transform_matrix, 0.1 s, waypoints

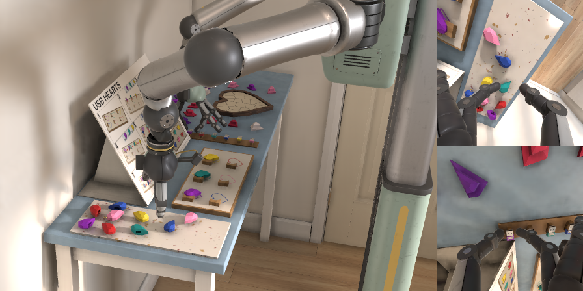R 521 -282 827, -7 15 -99, -100 1 7, 19, tips 0 -19 145, 23 103 129, 0 18 146, -23 96 135. L 446 296 893, 2 -5 -100, -39 92 -5, 33, tips 0 26 145, 23 -102 129, 0 -25 146, -23 -103 129. Base. Camera 77 1500 1669, 17 -88 -44, -97 -22 5
right matrix: -0.018 -0.997 -0.070 0.521 -0.989 0.007 0.150 -0.282 -0.149 0.072 -0.986 0.827; gripper: 0.019; thumb: 0.000 -0.019 0.145; index: 0.023 0.103 0.129; middle: 0.000 0.018 0.146; ring: -0.023 0.096 0.135
left matrix: -0.920 -0.392 0.021 0.446 -0.392 0.919 -0.046 0.296 -0.001 -0.050 -0.999 0.893; gripper: 0.033; thumb: 0.000 0.026 0.145; index: 0.023 -0.102 0.129; middle: 0.000 -0.025 0.146; ring: -0.023 -0.103 0.129
base: 0.000 0.000 0.000

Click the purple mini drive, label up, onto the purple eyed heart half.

right matrix: -0.012 -0.998 -0.063 0.521 -0.990 0.003 0.140 -0.282 -0.139 0.064 -0.988 0.824; gripper: 0.020; thumb: 0.000 -0.021 0.145; ring: -0.023 0.100 0.131
left matrix: -0.919 -0.393 0.022 0.446 -0.394 0.918 -0.042 0.296 -0.004 -0.047 -0.999 0.893; gripper: 0.032; index: 0.023 -0.101 0.131; middle: 0.000 -0.023 0.146
